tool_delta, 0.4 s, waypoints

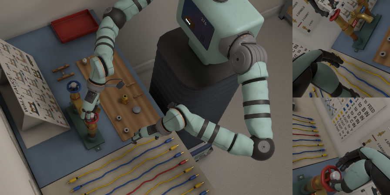R -86 1235 654, 2 100 -1, -49 0 -87, 29, tips 12 19 104, 20 60 105, 5 60 105. L 120 1305 595, 0 100 0, 98 0 18, 71, tips 13 2 105, 20 -81 105, 5 -81 105. Base. Camera 1458, 8 86 51, 100 -9 0

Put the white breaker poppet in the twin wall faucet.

R483479463500500503502t500499500i500502500m500501500 L500500500500500500501i500500500m500501500 B500500500
